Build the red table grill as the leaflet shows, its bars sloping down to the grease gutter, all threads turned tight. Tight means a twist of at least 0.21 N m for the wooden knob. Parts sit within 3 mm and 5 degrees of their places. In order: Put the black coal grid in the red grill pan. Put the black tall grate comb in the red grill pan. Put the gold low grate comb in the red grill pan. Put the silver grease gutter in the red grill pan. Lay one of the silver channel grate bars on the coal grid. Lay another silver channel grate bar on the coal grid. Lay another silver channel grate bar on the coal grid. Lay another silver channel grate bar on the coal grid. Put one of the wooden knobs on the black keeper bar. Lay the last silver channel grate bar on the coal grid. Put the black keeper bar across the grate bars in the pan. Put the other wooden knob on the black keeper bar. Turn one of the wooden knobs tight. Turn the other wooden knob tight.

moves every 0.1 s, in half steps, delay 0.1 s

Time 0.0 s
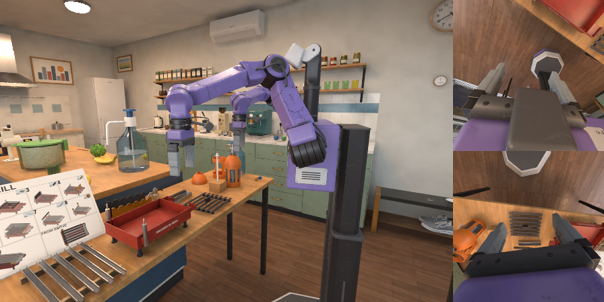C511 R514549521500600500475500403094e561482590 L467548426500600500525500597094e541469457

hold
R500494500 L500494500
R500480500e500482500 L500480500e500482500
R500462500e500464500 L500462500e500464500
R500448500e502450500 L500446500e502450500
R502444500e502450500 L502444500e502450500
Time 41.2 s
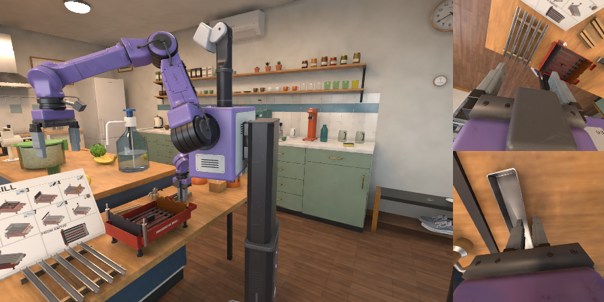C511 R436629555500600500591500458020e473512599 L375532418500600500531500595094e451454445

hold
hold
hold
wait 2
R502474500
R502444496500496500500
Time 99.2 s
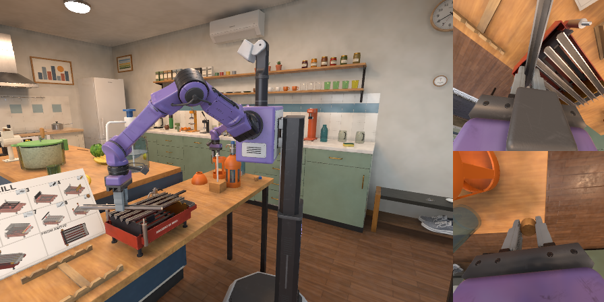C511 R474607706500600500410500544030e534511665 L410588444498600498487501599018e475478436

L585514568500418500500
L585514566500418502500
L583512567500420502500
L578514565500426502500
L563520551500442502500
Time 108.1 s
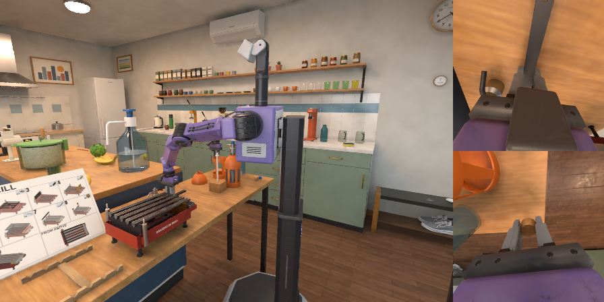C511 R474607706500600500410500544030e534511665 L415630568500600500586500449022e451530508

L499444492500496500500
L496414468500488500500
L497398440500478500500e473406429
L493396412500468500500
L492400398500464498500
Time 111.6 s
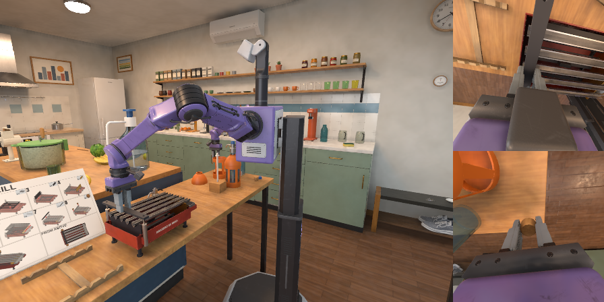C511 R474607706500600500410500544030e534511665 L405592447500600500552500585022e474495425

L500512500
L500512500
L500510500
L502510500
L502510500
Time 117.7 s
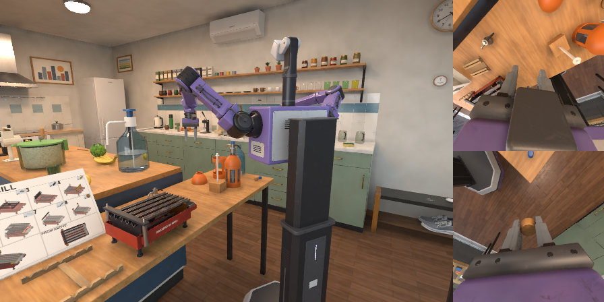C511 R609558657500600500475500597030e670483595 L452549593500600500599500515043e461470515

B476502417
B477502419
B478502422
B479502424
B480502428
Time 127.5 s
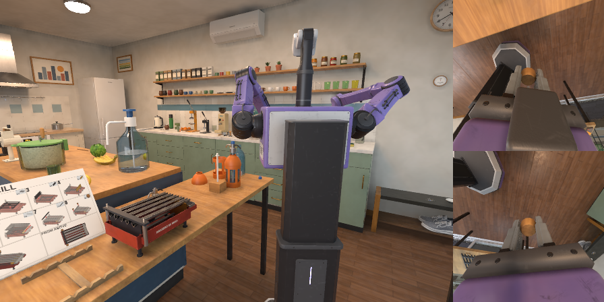C511 R656548612500600500508500600030e692479534 L555580588499600500582501557030e520464545

R498500498 B500500570
B500500574
B499500576
B499500579
B500500581
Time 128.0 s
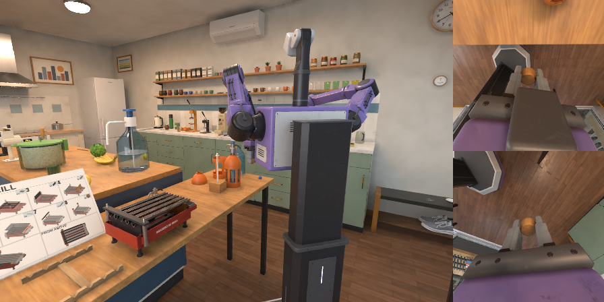C511 R621548627500600500483500598030e673479563 L530580578500600500565501576030e505464527

B500500583
R498500500 B500500585
B500500586
B500500587
B500500588
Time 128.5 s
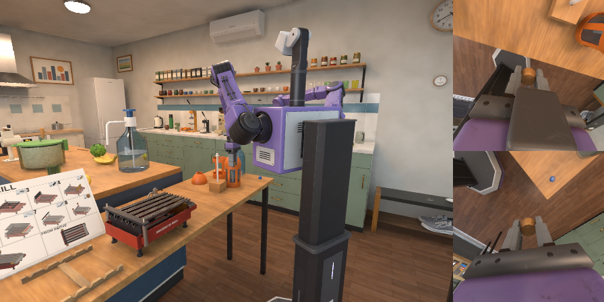C511 R569548633500600499450501587030e643479588 L500580556500600500535501594030e495464501

B500500589
B500500589
B500500588
B500500587
B500500585
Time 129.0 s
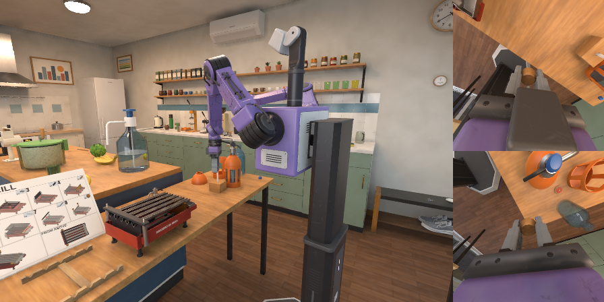C511 R525548624500600500427500568030e605479603 L481580529500600500507500600030e493464473

B500500584
B500500582
B499500580
B499500578
B500500575
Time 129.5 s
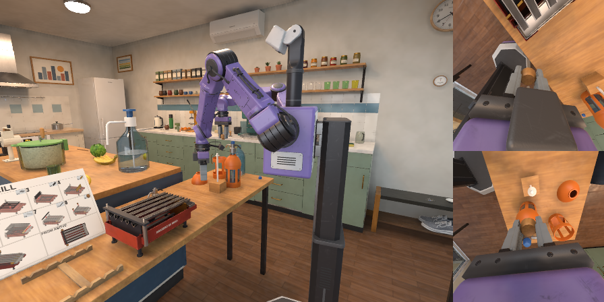C511 R485548601500600500410500543030e568479605 L472580498500600500477500597030e499464448

R502498500 B500500572
B500500568
B500500564
B500500560
B500500556
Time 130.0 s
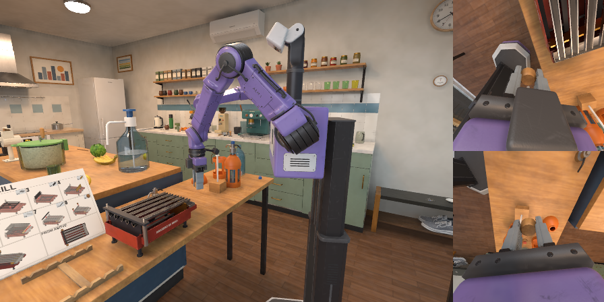C511 R459548574500600500402500520030e538479599 L471580471500600500453500588030e510464429

B500500552
R502500502 B500500547
B500500542
L500500502 B500500537
B500500532
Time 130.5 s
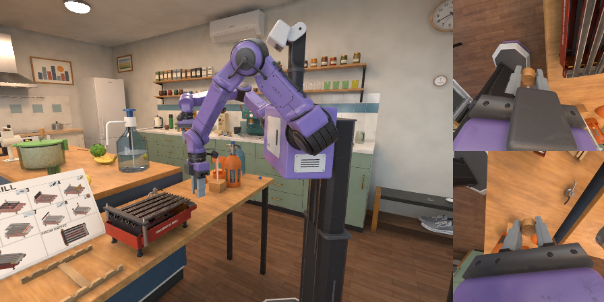C511 R445548553500600500400500503030e519479591 L474580453500600500439500579030e520464418

B500500527
B500500521
B500500515
R502500504 L500498502 B500500510
hold
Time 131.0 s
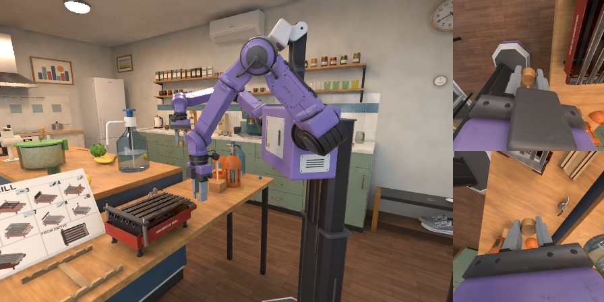C511 R440548543500600500400500496030e511479586 L477580446500600500433500575030e524464414

B506500502
B518500502
R496500498 L496502498 B532500503
B545500504
B555501506
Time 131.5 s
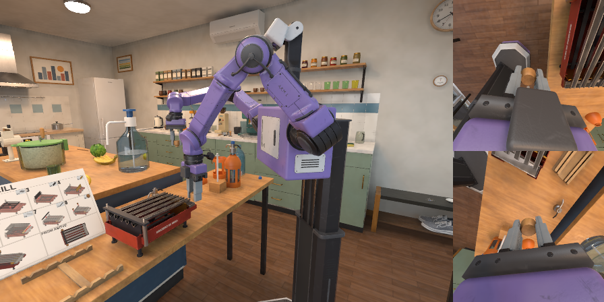C511 R426548539500600500400500494030e498479583 L463580442500600499432500574030e513464412

B560501507
B561501506
B558500504
B551500505
B540500505
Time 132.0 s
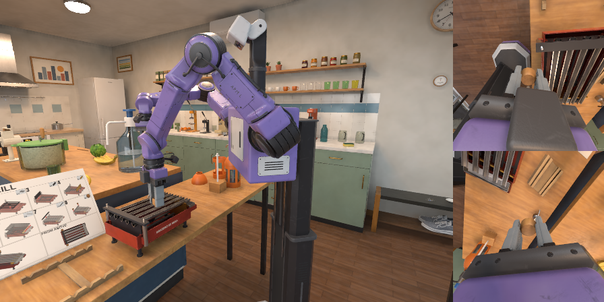C511 R396548530501600500400501492030e466479575 L436581434501600500431501572030e485464404

B527500504
R508496501500500502500 B512500501
L510496501500500502500
R512494503 L510494503
hold
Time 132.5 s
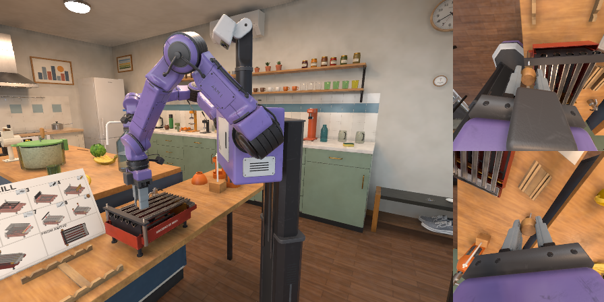C511 R390548528500600500400500492030e459479573 L430580432500600500430500572030e478464402

hold
hold
hold
hold
hold
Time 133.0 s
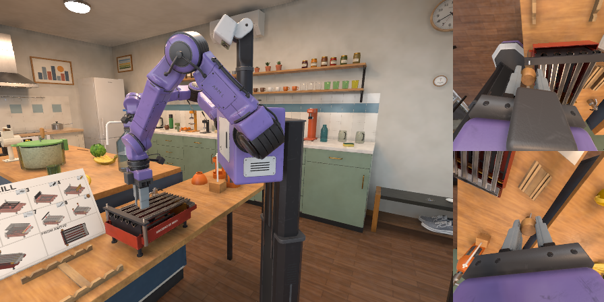C511 R389548527500600500400500492030e458479573 L429580432500600500430500572030e479464402

hold
hold
hold
R495514476500488500500 L496516502
R496528450500474500500 L495532505
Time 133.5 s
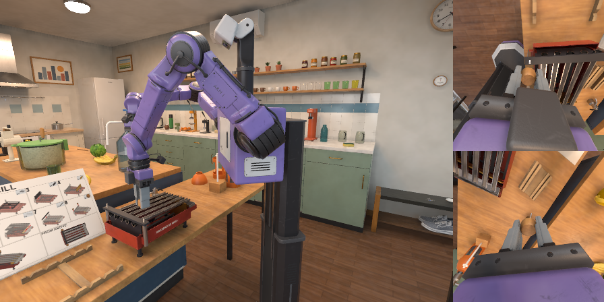C511 R389549527500600500401500490030e458479573 L429581432500600500430500572030e478464402

R492546418500458500500 L495540505
R485556395500446500500 L494538503
R484566381500438500500 L498526500
R485568377498436500500
R487568377498436500500
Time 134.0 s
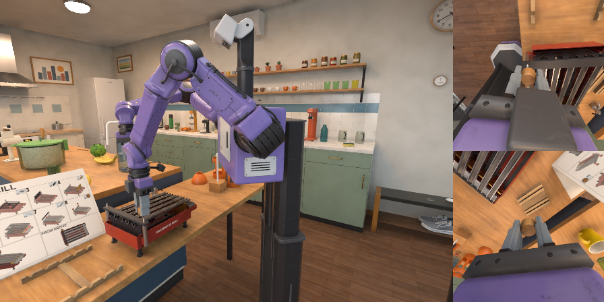C511 R386563500501600501416501445030e444482558 L428588432500600500430500572030e474468405

R487568377496436500500 L502498500
R485568377498434502500
R483568377498434502500
R483568379498436502500
R486566387498440500500
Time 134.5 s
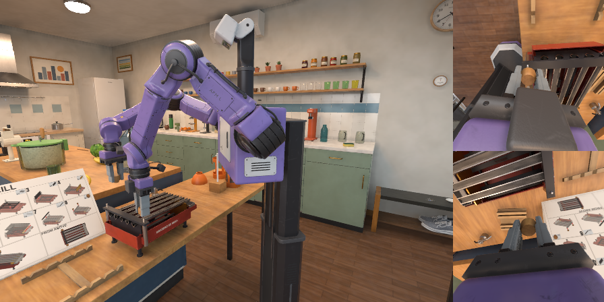C511 R382578475501600501450501413030e432492535 L428588432500600500430500572030e474468405

R490560415498454500500
R493550446498472502500
R497530476498488502500
L500500502500502500500
hold
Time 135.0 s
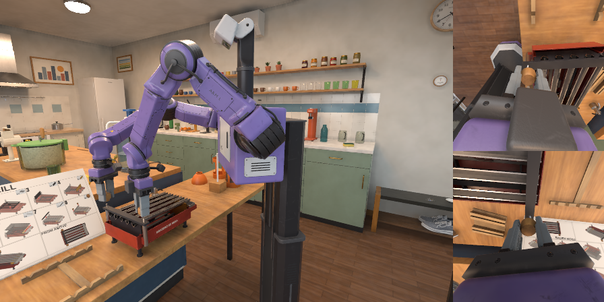C511 R381588462500600500471500404030e429501523 L428588432500600500431500572030e474468405

hold
hold
R500500500
R498504498500498500500 L502504500
R498508498 L502508500500498500500
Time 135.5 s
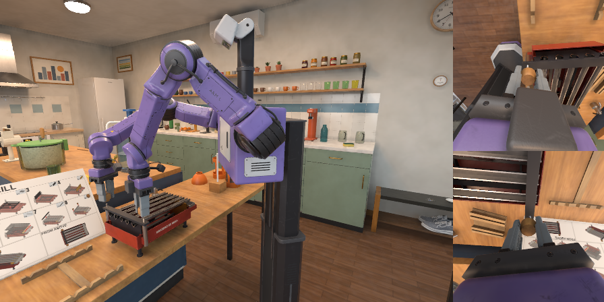C511 R381588462500600500471500404030e429501523 L428588432500600500431500572030e474468405

R498512496 L502512500
R498512496 L502512498
R500512498 L502512498
R502512500 L502512500
R502514500 L500512502
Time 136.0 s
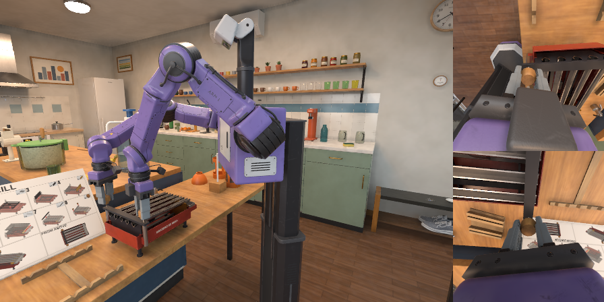C511 R381591462500600500472500404030e429503522 L429591432500600500430500572030e473470406

R500514500 L500512500
R500514500 L500514500
R500512500 L500512500
R500508500 L500508500
R498504500500500502500
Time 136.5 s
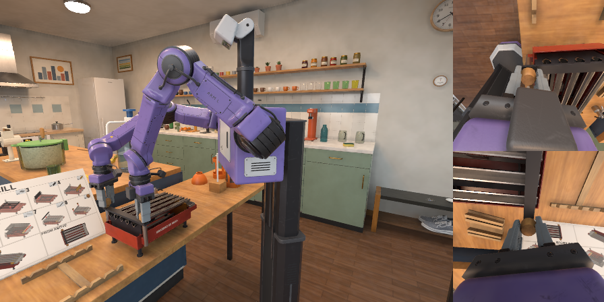C511 R381593462500600500472500404030e428505522 L429593432500600500430500572030e471471407

hold
hold
R498500500500500500500 L498500500
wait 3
R498502500500546502504 L500502500500546500504
R498504500500592502500 L500504500500594500500
R498504500500624502500 L500504500500624500500
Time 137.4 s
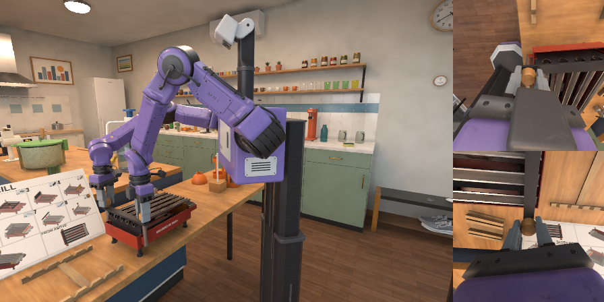C511 R381593462500600500456500410030e428504522 L429593432500600500443500582030e471472403

R498504500500628500500 L500504498500628500500e488530433
R498504500500630500500 L500504498500630500500
R498504500500630500500 L500504498500630500500
R498504500500630502500e503492492 L500504498500630498500e490540437
R498504500500630500500 L500504498500630498500
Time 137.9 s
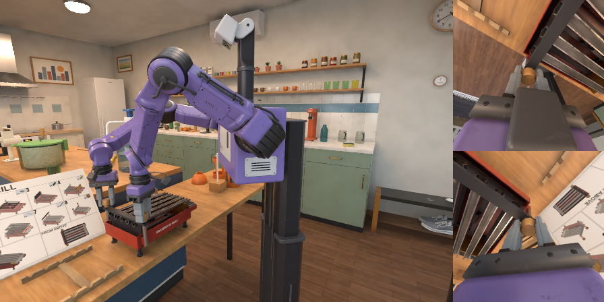C511 R381594462500600500400500502030e429504521 L429593433500600500551500586030e468479389

R498504500500630500500 L500504498500630500500
R498504500500630500500 L500504496500630500500e496546448
R498504500502628500500 L500504496500630500500
R500504500502628500500 L500504496500630500500e498548454
R500504500500630502500 L500504496500630500500
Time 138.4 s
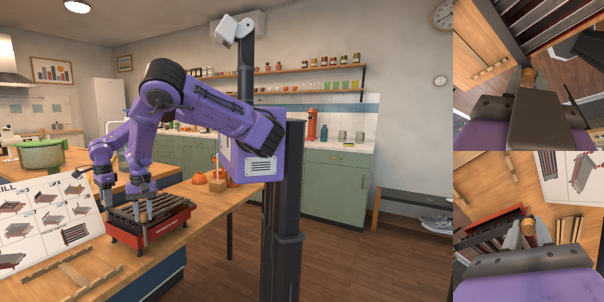C511 R381594462500600500443500582030e429502520 L429594433500600500600500509030e468489377

R500504500500630500500e505488489 L500504496500630500500e500546464
R500504500500630500500 L498504496500630500500
R500504500502630500500 L498504496500630500500e501546472
R500504500502630500500 L498504496500630500500
R500504500500628500500 L498504496500630500500e503542475
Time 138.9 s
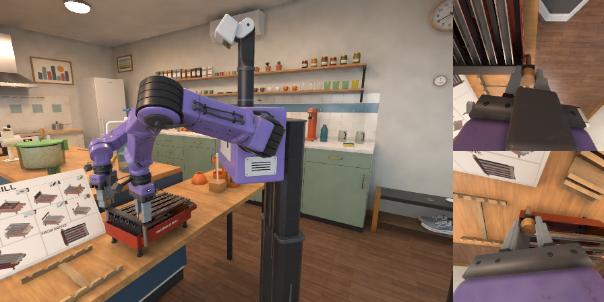C511 R381594462500600500543500590030e430500517 L429594433500600500558500418030e468498370

R500504500500628500500 L498504496500630500500
R500504500500630500500 L498504496500630500500e504540479
R500504498500630500500 L498504498500630500500
R500502498500630500500 L498504498500630500500e502538486
R500502498500628500500 L498504498500630500500
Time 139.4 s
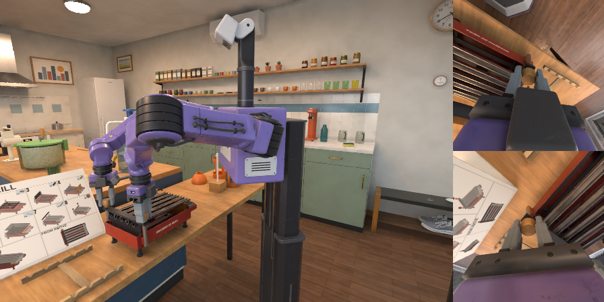C511 R381594462500600500600500498030e431498515 L429594432500600500449500414030e469507366

R498502498500622500500 L498504498500622500500e504538485
R498502498500582500500 L498504498500584500500
R498502498500540500500 L498504500500540500500
hold
hold
